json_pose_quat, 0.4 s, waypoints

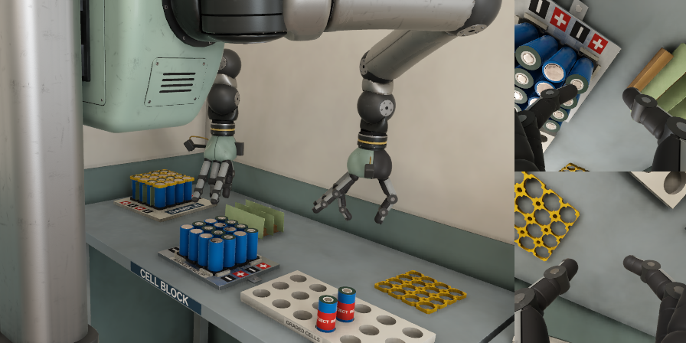R 538 -173 152, -1 0 -100, -56 83 1, 47, tips 0 -33 145, 23 101 131, 0 32 147, -23 100 132. L 456 175 129, -4 -6 -100, 92 39 -6, 46, tips 0 33 145, 23 -100 132, 0 -31 146, -23 -101 131. Base. Camera -434 -713 511, 73 64 -25, 67 -74 5
{"right": {"position": [0.538, -0.173, 0.152], "rotation": [0.002, 0.291, -0.957, -0.003], "gripper": 0.047, "thumb": [0.000, -0.033, 0.145], "index": [0.023, 0.101, 0.131], "middle": [0.000, 0.032, 0.147], "ring": [-0.023, 0.100, 0.132]}, "left": {"position": [0.456, 0.175, 0.129], "rotation": [0.001, -0.549, -0.835, 0.035], "gripper": 0.046, "thumb": [0.000, 0.033, 0.145], "index": [0.023, -0.100, 0.132], "middle": [0.000, -0.031, 0.146], "ring": [-0.023, -0.101, 0.131]}, "base": [0.000, 0.000, 0.000]}

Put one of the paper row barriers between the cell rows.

{"right": {"position": [0.538, -0.174, 0.152], "rotation": [-0.001, 0.292, -0.956, -0.005], "index": [0.023, 0.103, 0.129], "middle": [0.000, 0.032, 0.146], "ring": [-0.023, 0.103, 0.128]}, "left": {"position": [0.482, 0.183, 0.126], "rotation": [0.010, -0.612, -0.790, 0.036], "gripper": 0.047, "thumb": [0.000, 0.034, 0.145], "index": [0.023, -0.103, 0.129], "ring": [-0.023, -0.103, 0.129]}}
